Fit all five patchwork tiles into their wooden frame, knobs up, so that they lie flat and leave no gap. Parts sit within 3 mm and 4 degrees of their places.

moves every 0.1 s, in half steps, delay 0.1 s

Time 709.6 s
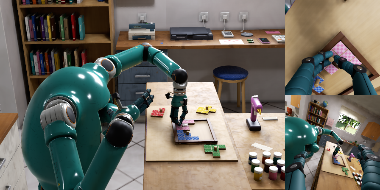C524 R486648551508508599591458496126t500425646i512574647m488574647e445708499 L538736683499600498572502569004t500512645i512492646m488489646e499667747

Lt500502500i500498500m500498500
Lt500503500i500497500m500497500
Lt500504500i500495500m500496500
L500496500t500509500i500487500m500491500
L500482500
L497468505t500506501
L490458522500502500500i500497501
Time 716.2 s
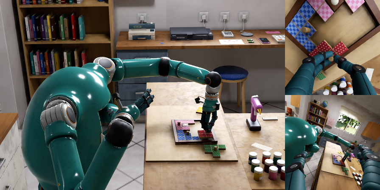C524 R486648551508508599590458496126t500425646i512574647m488574647e445708498 L570733661495600496568506573002t500510645i512493647m488490647e522677718

L501510498
L502508497
L501508498
L500508500
L500506500
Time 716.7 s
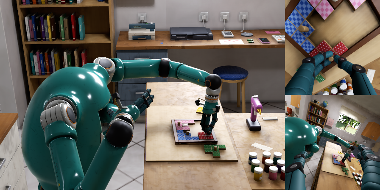C524 R486648551508508599590458496126t500425646i512574647m488574647e445708498 L571735660495600496568506573002t500510645i512493647m488490647e522678717

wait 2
Lt500497498i500502499m500504498
Lt500499500i500501500m500501500
Lt500501500i500499500m500499500
L500500500t500503500i500497500m500497500
Lt500504500i500496500m500496500
L500496500t500506500i500491500m500494500
L501478498t500509500i500486500m500490499
L500460493499500494500t500507500i500490500m500493499
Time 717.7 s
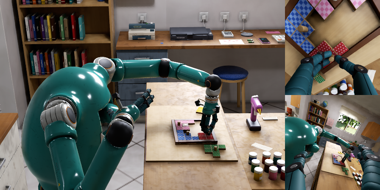C524 R486648551508508599590458496126t500425646i512574647m488574647e445708498 L571735660495600496568506573013t500516646i512487647m488485647e522677717

L501452474496498481500
L501454452494494469500
L503468417492490470500
L507490391493488478500
L511518386499488497500
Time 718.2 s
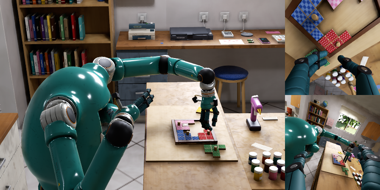C524 R486648551508508599590458496126t500425646i512574647m488574647e445708498 L572724646516598492565496576026t500522646i512479647m488479646e525675712

L513532400506490516500
L510534432509494526500
L507524466512498525500
L501512488509498516500
hold
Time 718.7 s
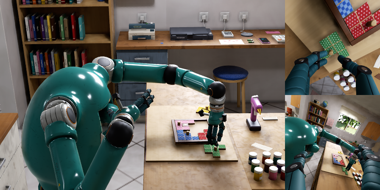C524 R486648551508508599590458496126t500425646i512574647m488574647e445708498 L574731627500600500560500580026t500522646i512479647m488479646e530677688

hold
hold
L502506501t500496500i500504500m500504500
L501514503t500495500i500505500
L499520502497502501500t500495500i500505500m500504500
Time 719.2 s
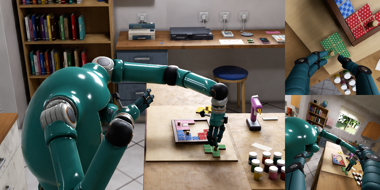C524 R486648551508508599590458496126t500425646i512574647m488574647e445708498 L574732628500600500559500580025t500521646i512479647m488479646e530677688

L499522502t500495500i500505500m500504500
L499520502500500500500t500495500i500505500m500504500
L500514500t500495500i500505500m500504500
L500510500t500495500i500506500m500504500
Lt500495500i500506500m500504500
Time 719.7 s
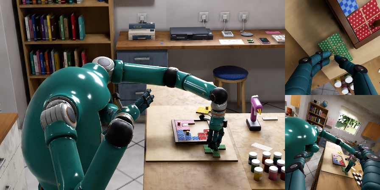C524 R486648551508508599590458496126t500425646i512574647m488574647e445708498 L574737628500600499560501580009t500513646i512488647m488486646e530680689

Lt500500499i500503500m500505500
Lt500501499i500500499m500505500
L500502500t500496498i500503498m500501499
Lt500491497i500505498m500502498
hold
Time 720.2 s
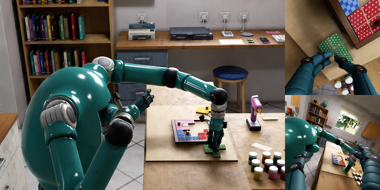C524 R486648551508508599590458496126t500425646i512574647m488574647e445708498 L574737628500600499560501580004t500512645i512491646m488489647e530680689

Lt500493498m500503499
Lm500505498
hold
L500498500
L499484504500504500500
L497468515500512500500
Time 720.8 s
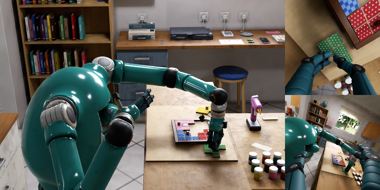C524 R486648551508508599590458496126t500425646i512574647m488574647e445708498 L574737628500600499560501580002t500509645i512491647m488488646e530680689

L494454537500528500500
L489452555500544500500
L486458573500556500500
L482470582500564500500
L483484585500568500500
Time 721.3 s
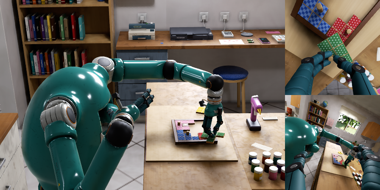C524 R486648551508508599590458496126t500425646i512574647m488574647e445708498 L571725644500600499588500547002t500509645i512491647m488488646e527674705

L484496586500570500500t500493497i500506497
L484502586502568501500i500507497m500506498
L483506588502568501500t500492496
L483514585500568500500
L484522584500568500500
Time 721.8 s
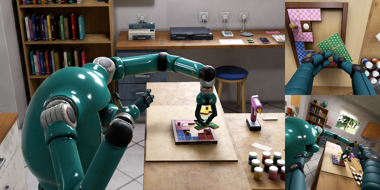C524 R486648551508508599590458496126t500425646i512574647m488574647e445708498 L566726668500600499599500484001t500509645i512492646m488488646e518672726

L485524577502562501500
L488522567502552501500
L490516542500534500500
L495508521500518500500t500494497i500505498m500505498
L500504507t500495499i500504499m500504499
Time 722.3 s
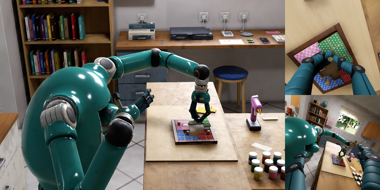C524 R486648551508508599590458496126t500425646i512574647m488574647e445708498 L563731682499600499585500448001t500509645i512493646m488488646e511671736

L502502501500502500500
L500500500t500495498
hold
hold
hold
